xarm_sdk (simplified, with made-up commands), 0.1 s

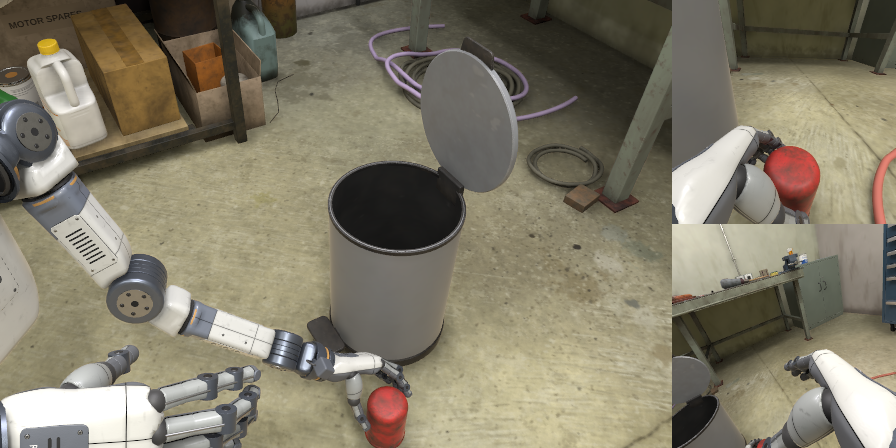R 426 -54 621, 12 82 -56, 99 -4 15, 96, tips 15 -12 123, 21 106 124, 4 106 125, -13 107 122, -28 104 102. L 553 252 83, 57 -31 -76, -56 -83 -8, 79, tips 15 0 124, 21 -96 125, 4 -93 125, -13 -95 122, -28 -94 107. Camera 623 -265 1038, -21 69 -69, 96 29 0
right.set_servo_cartesian([425.9, -54.4, 621.0, 164.9, -54.5, 100.3])
right.set_gripper_position(850)
right.move_thumb(14.9, -12.0, 123.1)
right.move_index(21.1, 105.6, 124.2)
right.move_middle(3.9, 106.3, 125.3)
right.move_ring(-12.6, 106.7, 121.6)
right.move_little(-28.1, 104.3, 102.2)
left.set_servo_cartesian([553.3, 251.8, 82.9, -173.6, -40.2, -38.1])
left.set_gripper_position(702)
left.move_thumb(15.0, 0.0, 124.3)
left.move_index(21.2, -95.8, 125.3)
left.move_middle(4.4, -92.8, 124.9)
left.move_ring(-12.6, -94.6, 121.6)
left.move_little(-27.7, -94.1, 107.4)

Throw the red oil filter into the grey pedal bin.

left.set_servo_cartesian([553.3, 251.7, 82.9, -173.6, -40.2, -38.1])
left.set_gripper_position(624)
left.move_thumb(15.0, -5.1, 124.3)
left.move_index(21.2, -90.2, 125.2)
left.move_middle(4.4, -87.9, 124.9)
left.move_ring(-12.6, -89.6, 121.7)
left.move_little(-27.7, -90.1, 108.9)
